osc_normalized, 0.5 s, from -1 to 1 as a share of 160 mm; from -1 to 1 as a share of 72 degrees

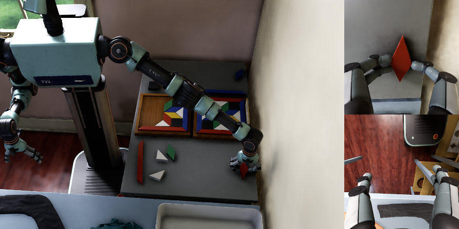R 262 -244 50, 0 0 -100, 0 100 0, 126, tips 0 -75 146, 12 74 147, -12 74 147. L 328 756 9, 0 -1 -100, 22 98 -1, 35, tips 0 27 130, 12 -26 132, -12 -24 131. Base. Camera 1190 419 1402, -66 1 -75, 3 100 -1

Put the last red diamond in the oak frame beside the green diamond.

[0.000, 0.000, 0.000, 0.000, 0.000, 0.000, -1.00, 0.000, 0.000, 0.000, 0.000, 0.000, 0.000, 0.000, 0.000, 0.000, 0.001, 0.017, 0.058, 0.000, 0.000, 0.000, 0.68, 0.000, -0.020, -0.006, 0.000, 0.014, -0.007, 0.000, -0.007, -0.004, 0.000, 0.000, 0.000]
